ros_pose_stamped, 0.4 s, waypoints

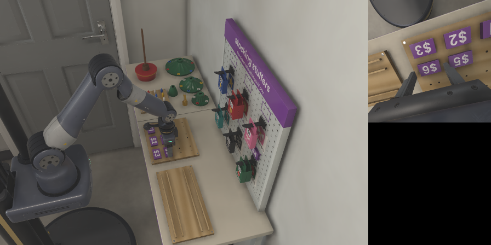R 518 99 31, 0 0 -100, 2 100 0, 69. Base. Camera 336 -869 1177, 18 68 -71, 97 -26 0
pose: {position: {x: 0.5176, y: 0.0994, z: 0.0313}, orientation: {x: -0.008, y: -1.000, z: -0.001, w: 0.001}}
gripper: {position: 0.0687}
base: {forward: 0.0000, left: 0.0000, turn_left: 0.000}

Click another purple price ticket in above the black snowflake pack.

pose: {position: {x: 0.5171, y: 0.0994, z: 0.0157}, orientation: {x: -0.008, y: -1.000, z: -0.001, w: 0.001}}
base: {forward: 0.0001, left: 0.0000, turn_left: 0.000}
